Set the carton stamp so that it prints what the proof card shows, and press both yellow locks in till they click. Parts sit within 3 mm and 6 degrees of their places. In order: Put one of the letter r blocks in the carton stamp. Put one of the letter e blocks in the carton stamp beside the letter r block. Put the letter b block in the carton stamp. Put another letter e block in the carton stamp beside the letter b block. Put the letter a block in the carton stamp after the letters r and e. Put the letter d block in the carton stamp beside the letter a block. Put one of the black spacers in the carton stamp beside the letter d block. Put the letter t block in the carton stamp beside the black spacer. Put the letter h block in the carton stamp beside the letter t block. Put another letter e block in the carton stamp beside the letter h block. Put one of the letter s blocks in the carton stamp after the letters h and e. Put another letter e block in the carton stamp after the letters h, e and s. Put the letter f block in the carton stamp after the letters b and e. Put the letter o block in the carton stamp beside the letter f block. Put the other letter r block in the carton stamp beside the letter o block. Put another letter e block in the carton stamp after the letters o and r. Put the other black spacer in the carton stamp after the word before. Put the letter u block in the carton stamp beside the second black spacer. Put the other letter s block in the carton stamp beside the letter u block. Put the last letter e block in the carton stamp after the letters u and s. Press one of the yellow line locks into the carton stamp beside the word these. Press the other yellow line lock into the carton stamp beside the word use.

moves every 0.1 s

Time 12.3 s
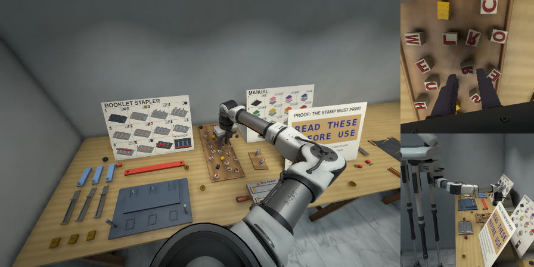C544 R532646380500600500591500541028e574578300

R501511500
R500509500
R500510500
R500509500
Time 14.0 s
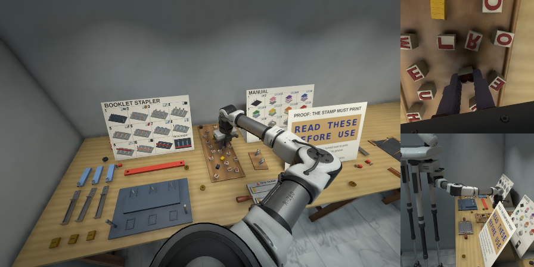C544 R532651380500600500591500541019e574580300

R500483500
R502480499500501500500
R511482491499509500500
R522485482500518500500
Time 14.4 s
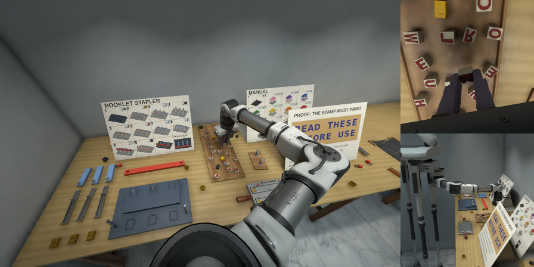C544 R534644378500600500593500536019e575576298

R533484474500526500500
R540482468500532501500e522493461
R543481465500535501500
R545482464499536500500
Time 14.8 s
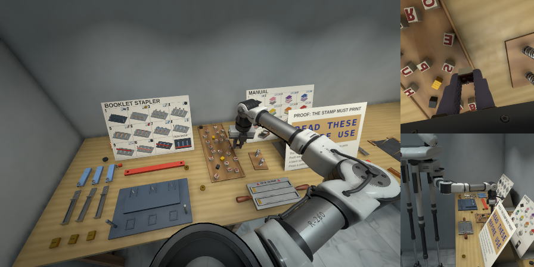C544 R550637365500600501600501493019e585573282

R546483464499536500500
R546487464499536500500
R546497463500536500500
R547507463500536500500
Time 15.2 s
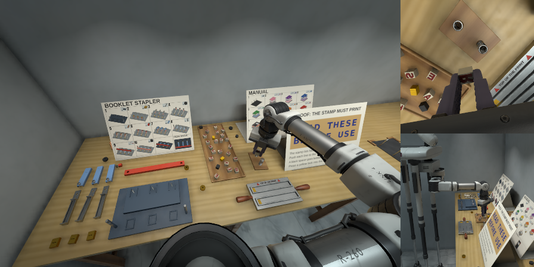C544 R570632350500600501582501442019e590568262

R546514463499536500500
R545516464499535500500
R541517467500533499500
R536516471500529499500
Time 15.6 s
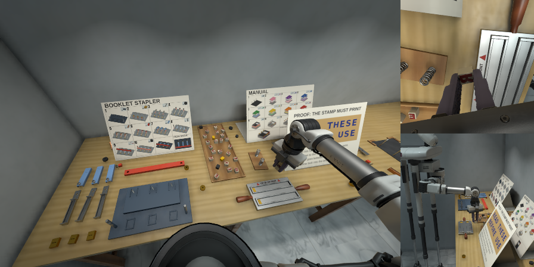C544 R589638334500600500542500409019e592570245

R528512478500522500500
R519508484500515500500
R511505491500509500500
R506503496500504500500
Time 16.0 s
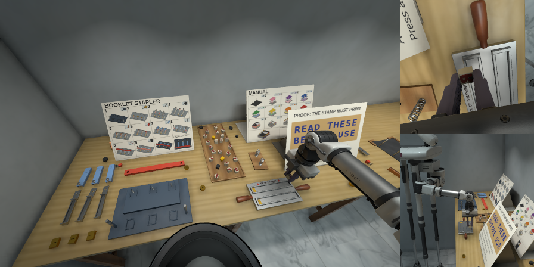C544 R598642327500600500518500402019e591571238

R502501499
hold
hold
R499501496
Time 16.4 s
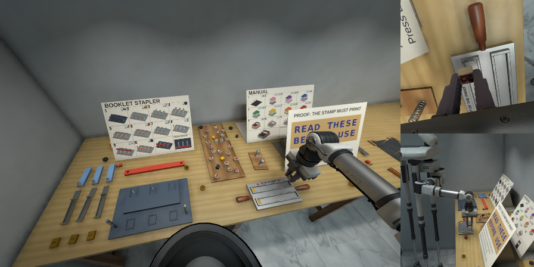C544 R598642327500600500517500402019e591571238

R498503493
R499506494
R500509498
R500512500
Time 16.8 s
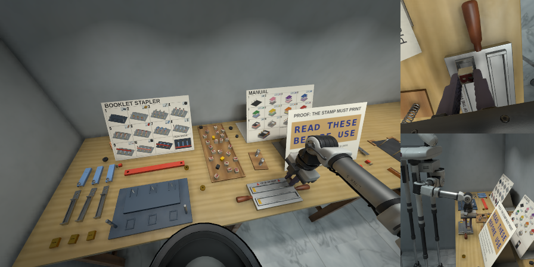C544 R598646325500600500518500402019e591572236

R500512500
R501509500
R502506501
R502504501
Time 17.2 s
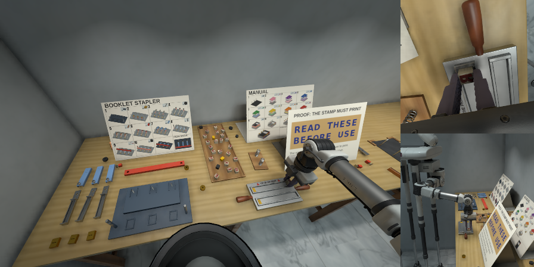C544 R598649325500600500518500402019e592574236

R501503500
R501502500500500499500
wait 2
R501500500500500500514
R501500500500500500509
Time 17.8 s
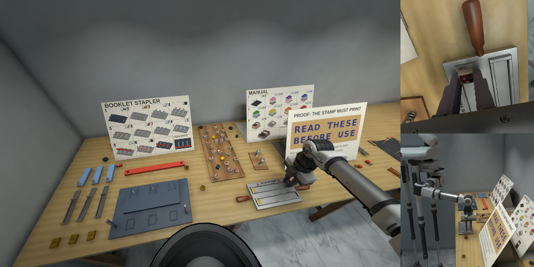C544 R598650325500600500518500402019e592575237

hold
hold
hold
hold
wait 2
